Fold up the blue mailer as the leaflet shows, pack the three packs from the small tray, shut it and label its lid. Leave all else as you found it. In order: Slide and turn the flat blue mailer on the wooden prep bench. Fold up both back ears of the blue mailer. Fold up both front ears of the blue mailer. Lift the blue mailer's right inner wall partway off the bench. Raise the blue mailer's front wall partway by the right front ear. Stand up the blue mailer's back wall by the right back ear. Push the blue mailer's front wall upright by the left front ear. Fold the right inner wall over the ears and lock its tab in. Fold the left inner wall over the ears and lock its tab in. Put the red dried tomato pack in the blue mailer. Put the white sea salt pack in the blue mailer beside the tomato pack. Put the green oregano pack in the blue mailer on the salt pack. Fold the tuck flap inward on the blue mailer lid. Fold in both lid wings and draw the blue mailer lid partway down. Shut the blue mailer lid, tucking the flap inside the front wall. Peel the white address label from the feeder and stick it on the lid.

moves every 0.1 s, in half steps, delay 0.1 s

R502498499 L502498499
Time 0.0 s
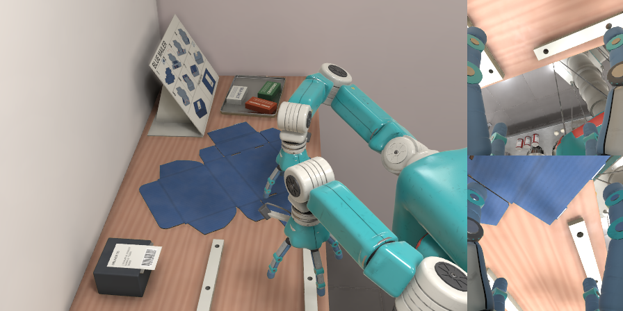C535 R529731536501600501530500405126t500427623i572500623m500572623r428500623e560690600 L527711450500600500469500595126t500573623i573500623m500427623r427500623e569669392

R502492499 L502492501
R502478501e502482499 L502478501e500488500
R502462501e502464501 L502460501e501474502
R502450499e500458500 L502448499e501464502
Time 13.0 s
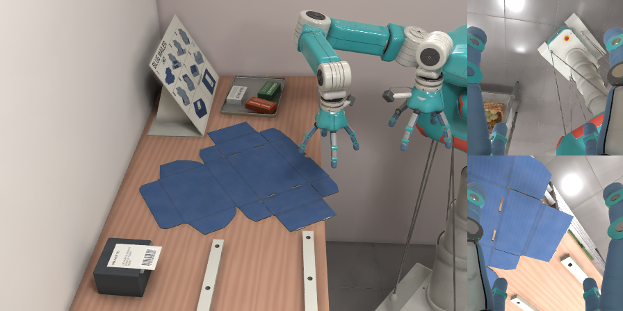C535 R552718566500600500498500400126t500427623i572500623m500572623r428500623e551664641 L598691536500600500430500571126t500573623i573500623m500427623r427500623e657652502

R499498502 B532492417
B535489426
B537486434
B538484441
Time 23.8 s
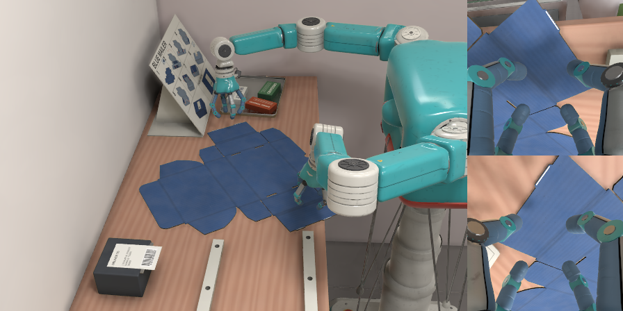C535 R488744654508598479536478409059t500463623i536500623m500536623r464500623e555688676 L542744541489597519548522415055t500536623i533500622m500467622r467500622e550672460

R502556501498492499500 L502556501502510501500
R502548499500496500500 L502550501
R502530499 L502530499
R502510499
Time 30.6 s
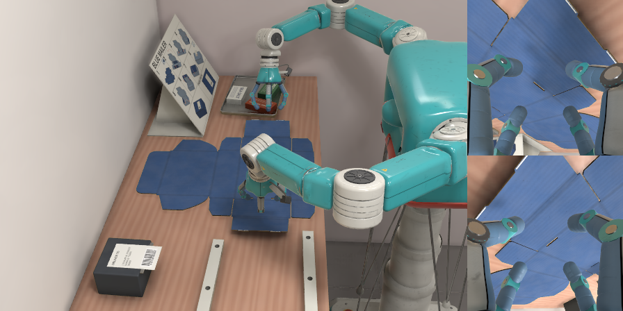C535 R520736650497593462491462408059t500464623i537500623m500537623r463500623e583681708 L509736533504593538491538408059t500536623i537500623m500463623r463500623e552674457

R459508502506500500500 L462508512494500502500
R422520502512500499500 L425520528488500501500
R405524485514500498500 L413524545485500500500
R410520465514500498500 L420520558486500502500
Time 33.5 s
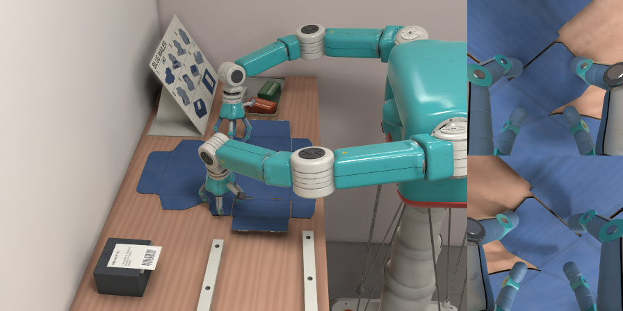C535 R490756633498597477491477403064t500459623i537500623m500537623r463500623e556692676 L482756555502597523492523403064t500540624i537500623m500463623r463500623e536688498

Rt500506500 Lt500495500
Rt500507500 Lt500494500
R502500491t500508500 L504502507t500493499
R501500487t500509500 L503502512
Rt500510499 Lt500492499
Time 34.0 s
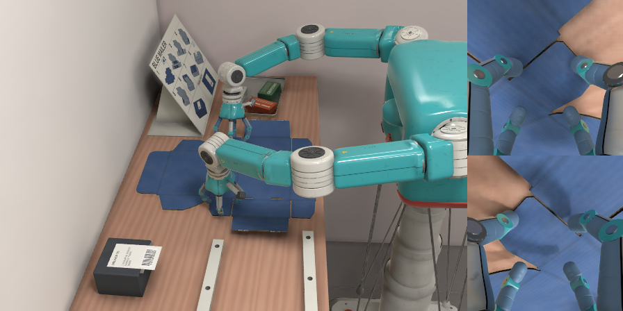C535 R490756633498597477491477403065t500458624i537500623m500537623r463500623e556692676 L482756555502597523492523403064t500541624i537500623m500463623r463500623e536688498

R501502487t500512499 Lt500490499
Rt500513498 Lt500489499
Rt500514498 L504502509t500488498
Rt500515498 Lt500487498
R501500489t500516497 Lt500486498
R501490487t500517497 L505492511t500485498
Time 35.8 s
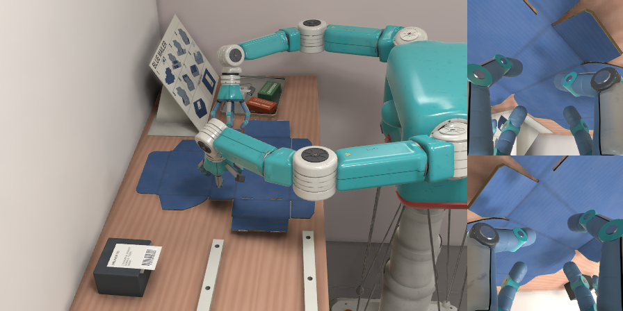C535 R490737629496587452492451413047t500476621i537500623m500537623r463500623e559689682 L483737559504588548493548413046t500523620i537500623m500463623r463500623e537685488

R509540560t500488502 L495540439t500513503
R503562545496500501500t500493501 L495562458504500499500e510534475
R501568520496500501500 L499568480504500499500t500504500e506536492
R500544485496500501500 L504544514504500501500e497528513
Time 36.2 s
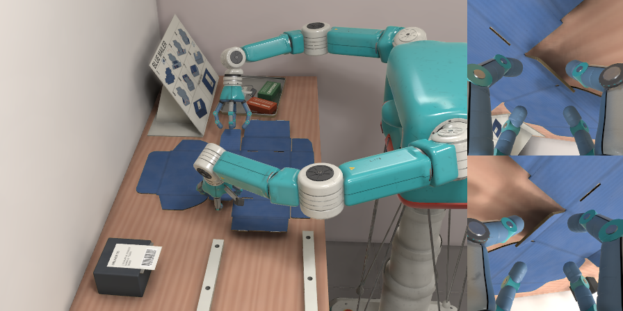C535 R490749638496586449492449414059t500464623i537500623m500537623r463500623e562696686 L482749550505586551493551414059t500536623i537500623m500463623r463500623e539692483

R500514461496500501500 L506514540504500501500e494514524
R499484455 L507484544
R500464459 L506464540
R498454459500500500500e488476485 L506454540
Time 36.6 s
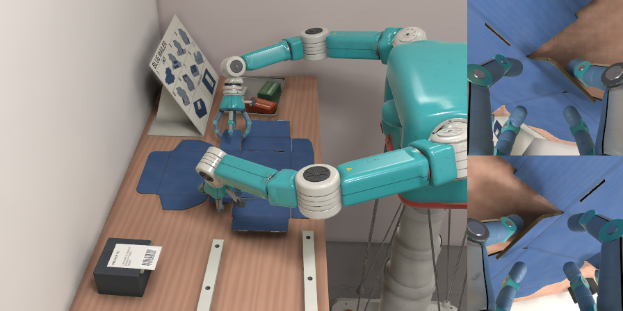C535 R490748629495585447492447415059t500464623i537500623m500537623r463500623e560697683 L483748558504585552492553415060t500537623i537500623m500463623r463500623e538692487

R497456457498500501500e485476483 L507456544502500499500
R498464451494500500500e489486482 L506466548508500498500
R498474445488500501500 L505474552512500499500
R495484441480500503500 L509486558518500499500
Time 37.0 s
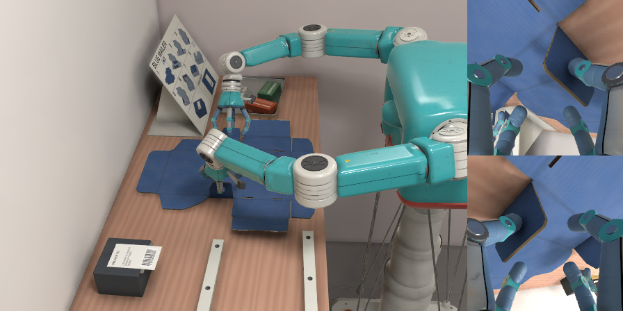C535 R489741619495582444493443418061t500462623i537500623m500537623r463500623e557694679 L483741569505582556493557418061t500538623i537500623m500463623r463500623e537690493

R498500445476500502500 L508500556522500498500
R498516451476500502500 L507516550524500498500t500498500
R498528459480500501500t500502500 L505526542522500498500
R498530469484500502500 L506530530516500498500
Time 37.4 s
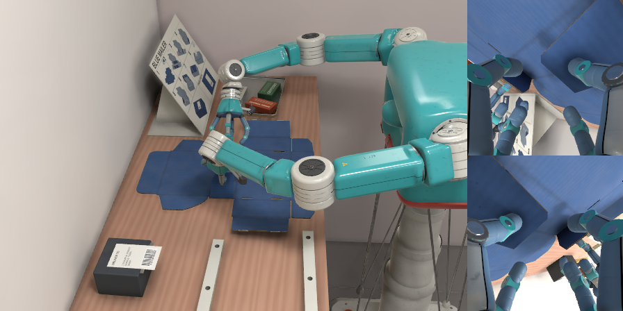C535 R488744608494572431493431428060t500463623i537500623m500537623r463500623e557701675 L484744580506572569494569428060t500537623i537500623m500463623r463500623e537698497

R501528479490500503500 L503528520510500499500
R501516489494500502500 L503516510506500500500
R501504498
hold
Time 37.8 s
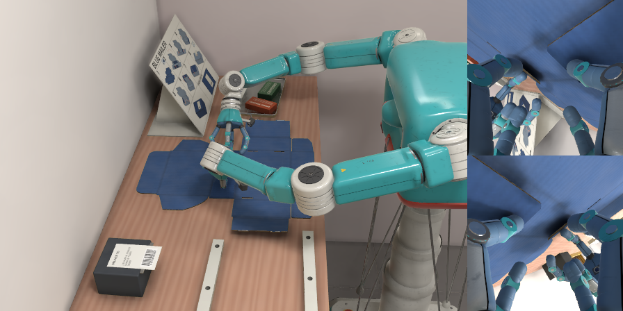C535 R488748605494568427494427432059t500464623i537500623m500537623r463500623e557705673 L485748583506568573494573432059t500536623i537500623m500463623r463500623e538702499

R503494503502500499500 L501494496498500501500
R503474520510500499500t500499500 L501474481490500501500e495466487
R506454538520500499500 L499454463480500501500t500501500
R508454554526500497500 L498454445474500503500
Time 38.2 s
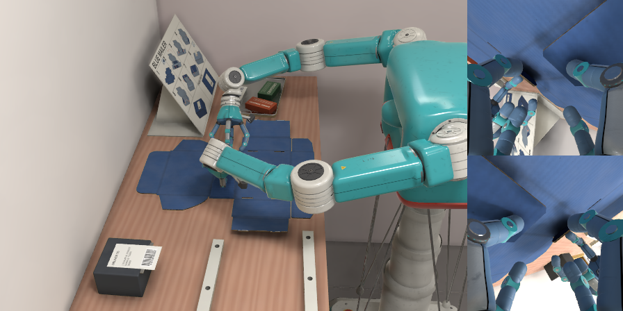C535 R488745608494572431494430428059t500464623i537500623m500537623r463500623e557703674 L484745580506572569494570429059t500536623i537500623m500463623r463500623e537699498

R508468562528500497500e502444522 L498468436470500504500
R508470562530500496500e500448516 L496472437468500504500
R506464556531500498500e501450512 L496466445469500502500
R507474533520500499500e499468504 L499474465482500501500
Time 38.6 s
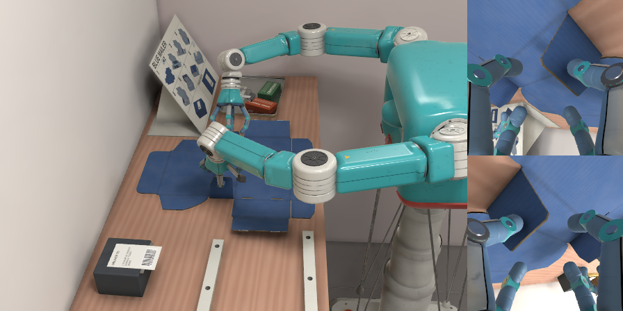C535 R489737623496587450492450414059t500464623i537500623m500537623r463500623e557689680 L483737565504587549492549413060t500536623i537500623m500463623r463500623e537685492

L501490487
R500498500 L499496498498500501500
R500498500
hold
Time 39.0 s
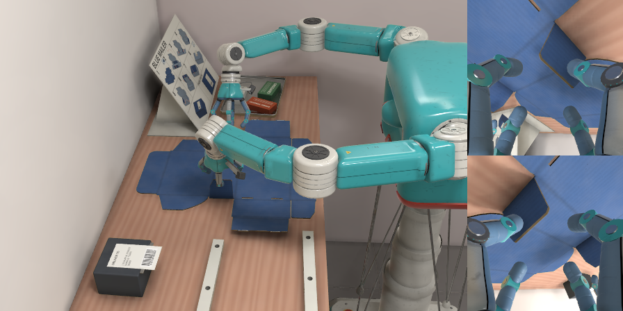C535 R489736625496588453492453412059t500464623i537500623m500537623r463500623e557688680 L483736563504589546492547412060t500536623i537500623m500463623r463500623e537683492

R510498499502500499500 L510498499
R542504504506500500500 L543504489496500501500
R579510511510500499500 L576512476490500501500
R598512512512500499500 L595512469488500501500e519476429
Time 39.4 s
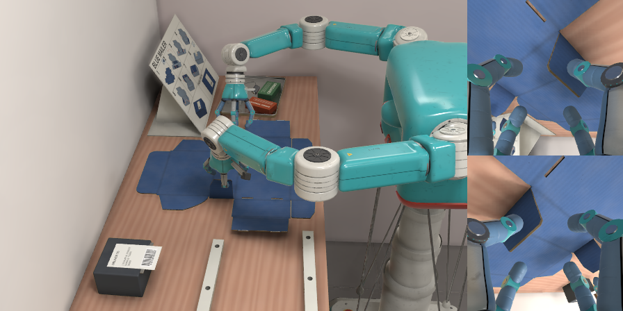C535 R498737626496590457492457410059t500464623i537500623m500537623r463500623e562687687 L491738561504590543492543410060t500536623i537500623m500463623r463500623e538682485

R600512511512500499500 L597512469488500501500e521472439
R600514511512500499500 L595514469488500501500e521474447
R598514512512500497500 L595516469488502501500e521480453
R600514511512500497500 L597514469488502501500e521480460
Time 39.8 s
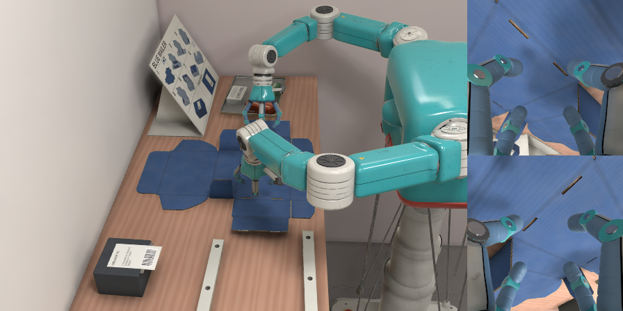C535 R519741629497594465491465407059t500464623i537500623m500537623r463500623e571684699 L511741554502594535492535407060t500536623i537500623m500463623r463500623e543676472

R600514511512498499500 L597514469487500499500e519478468
R598514510512498499500 L596514471487500499500
R591518509512500497500 L588518473488500501500
R566538508508500498500 L563538480492500500500
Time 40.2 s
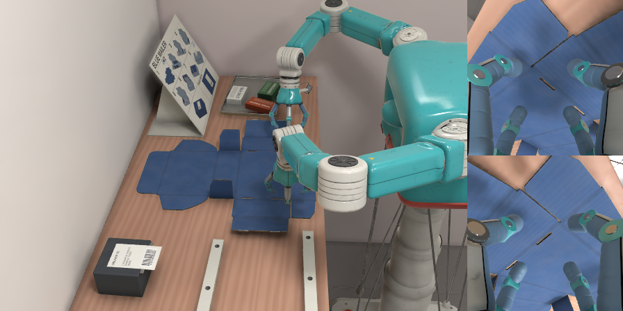C535 R538744631497596473491473404059t500464623i537500623m500537623r463500623e578682704 L529744548502596527492527404060t500536623i537500623m500463623r463500623e546673467

R536556503504500499500 L534556489496500499500
R513554501 L514554496
R502536499 L502536499
R502516499 L502516499
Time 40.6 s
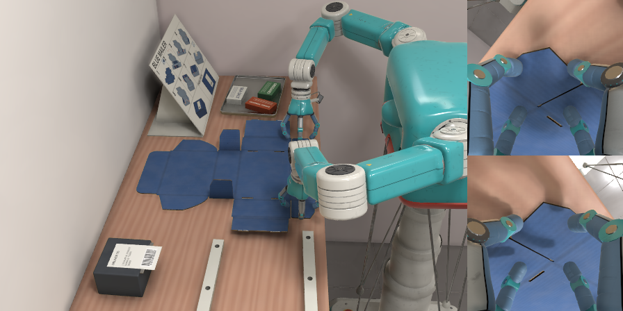C535 R545755632498597476491475403059t500464623i537500623m500537623r463500623e580686706 L536755546502597524492524403060t500536623i537500623m500463623r463500623e546677466

hold
hold
hold
R499498490 L503500510t500502501
R499498480t500498500 L503500520
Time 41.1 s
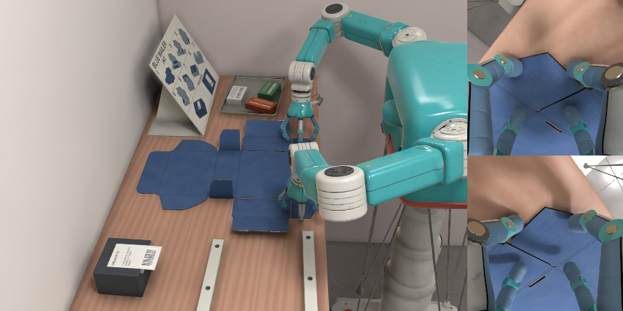C535 R545756632498597476491476403059t500464623i537500623m500537623r463500623e579687706 L536756546502597524492524403059t500536623i537500623m500463623r463500623e545678467

R498498476 L502498524
R498498478 L502500524
R500498485t500502500 L503500518
R500500492t500504501 Lt500496500
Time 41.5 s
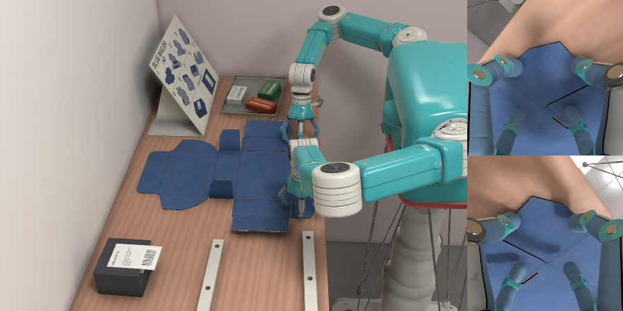C535 R544756628498597477491476403065t500458623i537500623m500537623r463500623e577688703 L536756550502597523492523403065t500542624i537500623m500463623r463500623e544679471

Lt500494500
Rt500507500 Lt500492500
Rt500509499 Lt500491499
R500494492t500510499e498494499 L502494508t500490499
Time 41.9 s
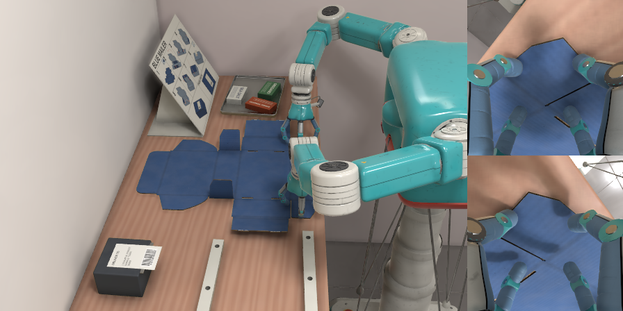C535 R544755627498597477491477403065t500458624i537500623m500537623r463500623e576688703 L536756551501597522492523403066t500542624i537500623m500463623r463500623e543679471

R499484490t500511499 L503484512t500489499
R501468487494498502500t500512499 L504470514506502498500t500488499
R502458485492498502500t500514498 L504458515510502499500t500486498
R501456481486500502500t500516497 L505452517515500500500t500483497
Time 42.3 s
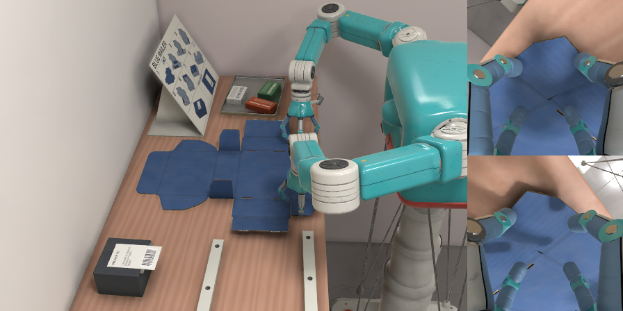C535 R544750627498597476491476403067t500456624i537500623m500537623r463500623e576685703 L536751552502597524492524403068t500545624i537500623m500463623r463500623e544676470

R499454480482500501500t500518497 L504454522518500499500t500482497
R500456475478498502500t500520496 L505456526522502498500t500480496
R498460469474498505500t500520496 L504458532526502497500t500479496e509498485
R499466463472500503500t500520496 L506466538528500497500t500479496e507504486
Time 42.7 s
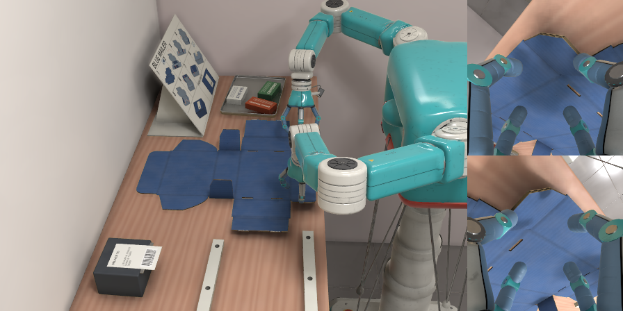C535 R544741623497593464492464407062t500461623i537500623m500537623r463500623e579682705 L537741555503593536492536407064t500541623i537500623m500463623r463500623e546673467

R498474468471500501500t500517497 L505474536528500497500t500481496e506512484
R502486506480498501500t500508499 L501488498520502497500t500489498e518512466
R506492546t500498501 L497492455512500499500t500500501e535504445
R512512563494500502500t500489503 L498510436508500500500t500511503e541512442
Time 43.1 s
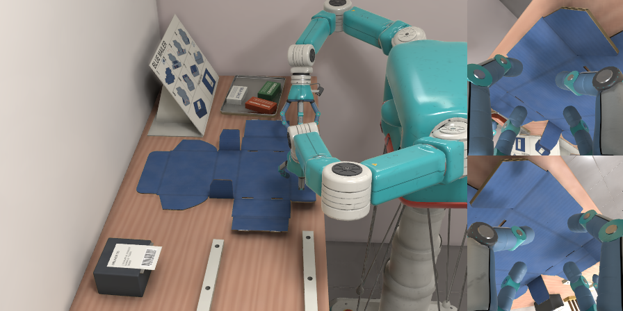C535 R543737622496588452492452412046t500477620i537500623m500537623r463500623e582683707 L536738556504588547492547412046t500522619i537500623m500463623r463500623e548674464

R509538560t500487503 L497538439t500513503e536522447
R503562543496500499500 L495562458504500499500t500511502e521534470
R499570519496500499500 L497568482504500499500e505538488
R498546486496500501500t500498500 L502544514504500501500
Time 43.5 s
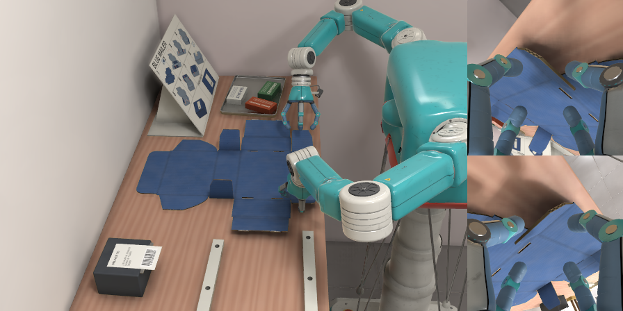C535 R545749633496586449492449414059t500464623i537500623m500537623r463500623e592687714 L536749545505586551492551414059t500536623i537500623m500463623r463500623e555681453

R498512461496500501500 L506512540504500501500
R499482455 L506484546
R498464459 L504464540
R498458459e471482485 L504456540
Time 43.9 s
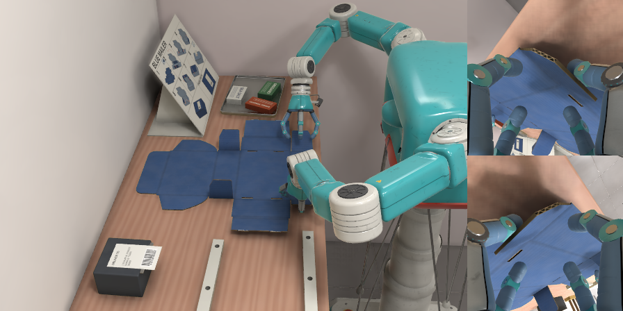C535 R544749625496585447492447415060t500463623i537500623m500537623r463500623e588689711 L536749553505585552492553415060t500536623i537500623m500463623r463500623e552683457

R497458455498500501500 L507458542502500499500
R495464450492500502500 L506466548508500498500
R497474447486500502500 L508474554512500499500
R498486445482500503500 L508488556518500499500
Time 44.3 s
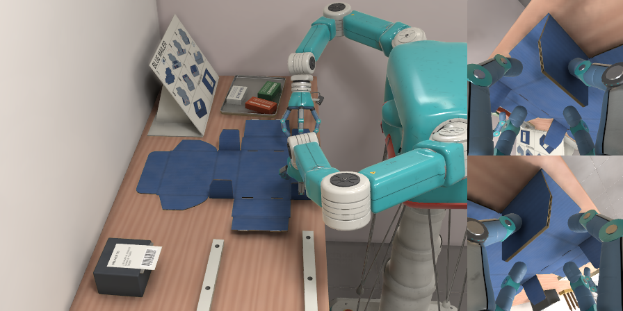C535 R543741614495582443493443418061t500462623i537500623m500537623r463500623e580688706 L538741565505582556493557418061t500538623i537500623m500463623r463500623e547681465

R496500445478500502500t500502500 L508500556522500498500e487528522
R497516449476500502500 L506516548524500498500e490536519
R498528459478500504500 L504526540522500498500
R498532469484500502500 L504530530516500498500t500498500
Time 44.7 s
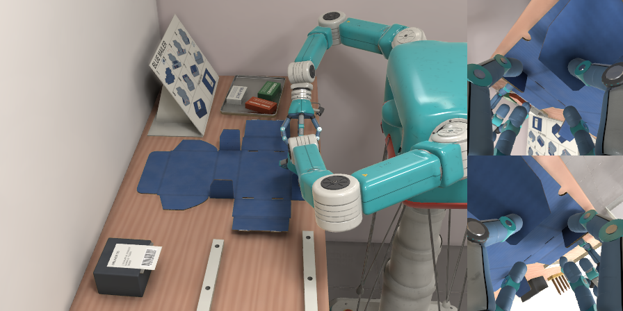C535 R542744603494572431494430429060t500463623i537500623m500537623r463500623e578696703 L539744576506572569493569428061t500537623i537500623m500463623r463500623e544688469

R499528480490500501500 L503528520510500499500
R501516489 L503518510506500500500
R501504498498502501500
Lt500501501
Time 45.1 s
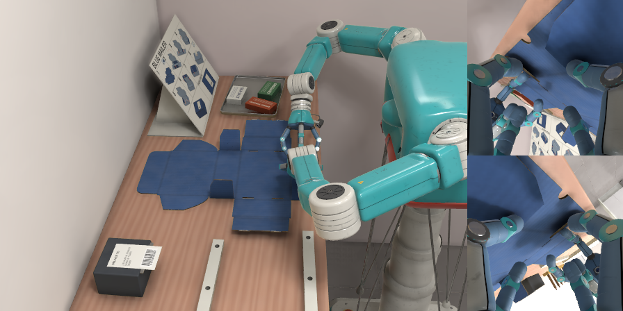C535 R542748600494568427494427432059t500464623i537500623m500537623r463500623e577700702 L539748578506568573494573432059t500535623i537500623m500463623r463500623e544693470

R503494503502500499500 L501494496498500501500
R503474520510500499500 L501474481490500501500
R506454538518500499500t500499500 L499454463480500501500
R508456554526500497500 L497456447474500503500t500501500
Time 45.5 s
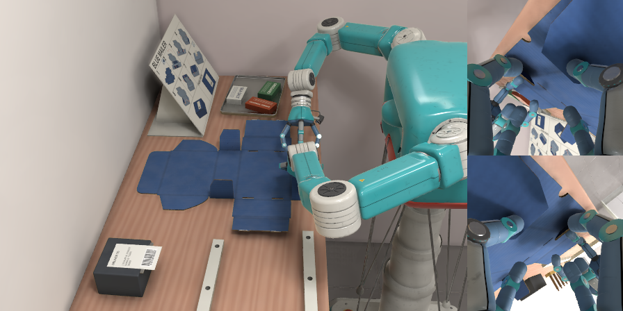C535 R542744603494572431493430429059t500464623i537500623m500537623r463500623e578698703 L538745576506572569493569428059t500536624i537500623m500463623r463500623e544691469

R508468562530500496500 L496468437472500503500
R508470562532500496500 L496470437470500504500
R506466556530500496500 L496466443470500504500t500500499
R505476534518500499500 L500476467480500501500
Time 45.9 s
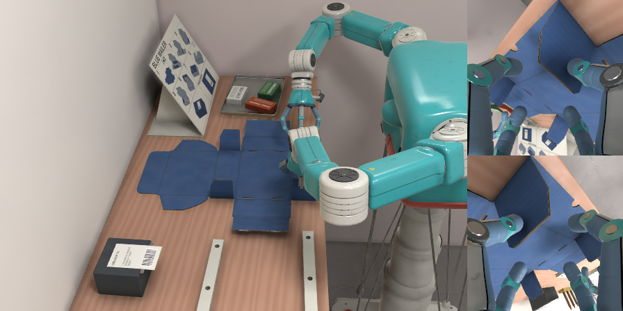C535 R543737618496587451491450414059t500464623i537500623m500537623r463500623e581684707 L537737561504587550492550414060t500537624i537500623m500463623r463500623e547676464

L501488489492500500500
R500498500502498499500
L500498500
R502496499
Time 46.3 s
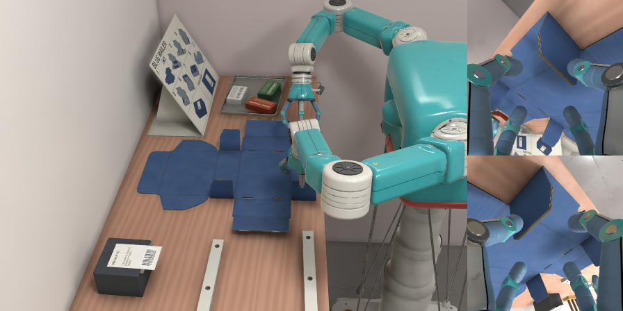C535 R543736619496588453492453412059t500464623i537500623m500537623r463500623e581683707 L537736559504588547492547412060t500537623i537500623m500463623r463500623e548674464

R499498504500504500500t500504500i496500500m500496500r504500500 L501498502498498501500t500504500i504500500m500496500r496500500
R485502529498514494500t500512500i488500500m500488500r512500500 L488494509491488498500t500513500i513500500m500487500r487500500
R471508555498526486500t500512500e525494516 L476488519484476496500t500519500i519500500m500481500r481500500e481476540
R464512569497532482500t500503499i495500499m500495499r505500499e527494518 L471486524482468494500i516500500m500484500r484500500e479472553
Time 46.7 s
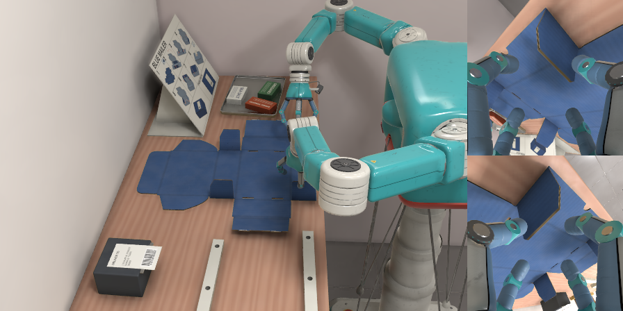C535 R540737625496588453481454414041t500473623i529500623m500528623r471500623e584682708 L534735561502591541501541409082t500548623i547500624m500453624r453500624e545672469

R462512570497534482500t500513495i481500493m500481493r519500493 L471488524480468495500e480470557
R462512570499534482500t500502500i497500500m500498500r502500500 L471488522480468495500t500503500
R462510570499534482500t500510497i486500495m500486495r514500495 L471488522482468492500
R462510570497534482500t500496502i505500503m500505503r495500503 L469486523482468494500
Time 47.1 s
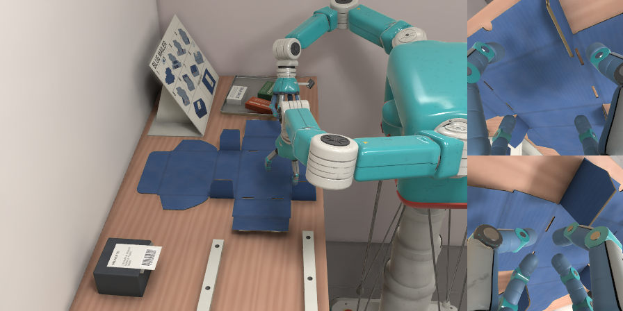C535 R531740640496588453453457423025t500480621i518500621m500519620r481500621e588682711 L527733566498596528526527407100t500557623i556500623m500444623r444500623e541666481

R464510567498532484500t500496502 L469486523480468495500
R464510567500532484500 L471486522480470495500
R463512565500532484500 L471488522480470495500
R472526553496526486500 L469490523480468495500
